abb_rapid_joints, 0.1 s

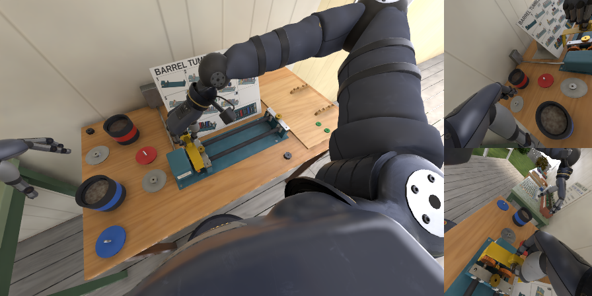R joints 109 44 -110 124 106 -40 -20, 393 -44 1003, 7 0 -100, -2 100 0, 4, tips 15 33 124, 16 59 125, 7 45 63, -10 42 56, -22 41 51. L joints 62 87 -52 129 88 -63 13, 430 301 1040, 0 0 -100, -87 50 0, 96, tips 15 12 123, 21 -106 124, 4 -106 125, -13 -107 122, -28 -104 102. Torso joints 690. Base. Camera 112 -29 1386, 47 -22 -85, -43 -90 0
T_ROB_R: MoveAbsJ [109.3,43.5,-110.3,124.2,106.0,-40.2,-19.6], vmax, fine, tool0;
T_ROB_R: g_MoveTo 3.5;
T_ROB_R: Set_thumb [14.8,33.5,124.0];
T_ROB_R: Set_index [16.0,59.0,125.2];
T_ROB_R: Set_middle [6.7,45.0,62.8];
T_ROB_R: Set_ring [-9.9,42.0,56.2];
T_ROB_R: Set_little [-21.7,41.5,51.1];
T_ROB_L: MoveAbsJ [62.0,87.0,-51.7,128.6,87.6,-62.7,12.7], vmax, fine, tool0;
T_ROB_L: g_MoveTo 96.0;
T_ROB_L: Set_thumb [15.1,12.0,123.1];
T_ROB_L: Set_index [21.1,-105.7,124.2];
T_ROB_L: Set_middle [4.0,-106.2,125.3];
T_ROB_L: Set_ring [-12.5,-106.9,121.6];
T_ROB_L: Set_little [-28.1,-104.4,102.2];
Set_torso [689.8];
Set_base [0.0,0.0,0.0];

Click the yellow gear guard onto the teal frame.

T_ROB_R: MoveAbsJ [110.3,43.6,-111.6,125.2,104.4,-38.7,-17.0], vmax, fine, tool0;
T_ROB_R: g_MoveTo 0.5;
T_ROB_R: Set_thumb [16.8,50.4,118.3];
T_ROB_R: Set_index [18.5,43.0,119.4];
T_ROB_R: Set_middle [6.7,45.0,62.7];
T_ROB_R: Set_ring [-9.6,41.5,56.0];
T_ROB_R: Set_little [-21.3,41.5,51.0];
